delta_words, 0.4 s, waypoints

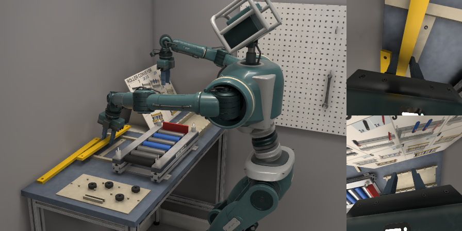R -34 566 2066, 0 100 1, 42 -1 91, 38. L -289 750 1733, -22 97 10, 89 24 -40, 29. Base. Camera 1586, 0 34 94, 100 -1 0

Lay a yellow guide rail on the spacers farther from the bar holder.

R right 0 L right 38 up 77 near 17 close 29 B500500500
